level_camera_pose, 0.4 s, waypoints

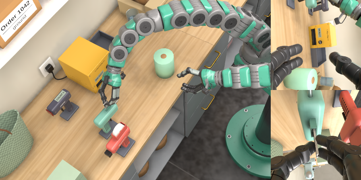R -296 1306 729, -33 74 -58, 81 -10 -58, 0, tips 0 -7 144, 12 7 147, -12 8 146. L 40 1266 787, -90 37 22, -28 -89 37, 42, tips 0 30 146, 12 -29 147, -12 -29 147. Camera 1516, -11 85 51, 99 13 0
R426826432467574442581490442000t500500500i500500500m500500500 L510816447410537522472411537042t500500500i500500500m500500500

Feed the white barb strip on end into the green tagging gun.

R426826432466574442580491441000t500518490i500483491m500485493 L510817447410537522472411537041
